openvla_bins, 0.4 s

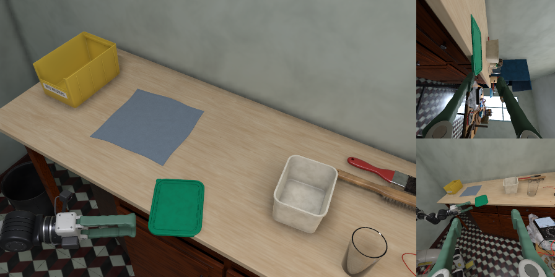R -50 359 488, 7 -40 91, 98 18 1, 124. L -191 211 949, 98 -1 18, 15 -52 -84, 56. Camera 874, 1 -69 -72

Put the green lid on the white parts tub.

128 128 128 128 128 128 255 130 143 146 99 120 82 114
